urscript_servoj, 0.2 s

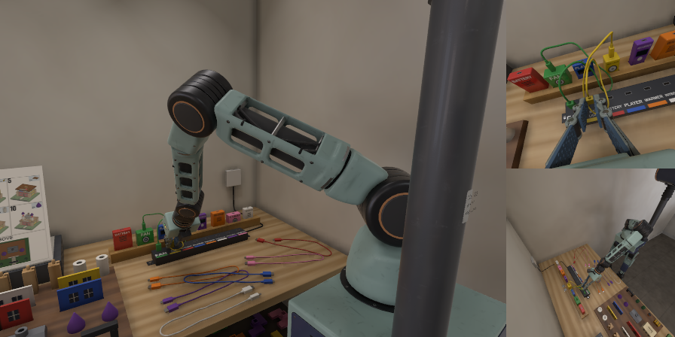R joints -44 59 -36 101 -19 -14 59, 701 129 60, 70 -5 -71, -7 -100 1, 16. Torso joints 434. Camera -192 448 518, 78 -58 -22, -59 -80 0
servoj([-0.7730, 1.0364, -0.6359, 1.7592, -0.3401, -0.2401, 1.0255])
rq_move(225)
set_torso([0.434])

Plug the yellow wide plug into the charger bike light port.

servoj([-0.7845, 1.0458, -0.6483, 1.7613, -0.3277, -0.2491, 1.0252])
rq_move(203)
